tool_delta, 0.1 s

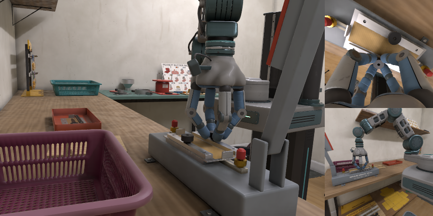R 116 133 563, 0 100 0, -12 0 99, 18, tips 0 -19 157, 19 0 157, 0 18 157, -18 0 157. Camera 230, 1 15 99, 100 -3 0

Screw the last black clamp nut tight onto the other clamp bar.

R500500500500500495498t500499500i501500500m500501500r499500500
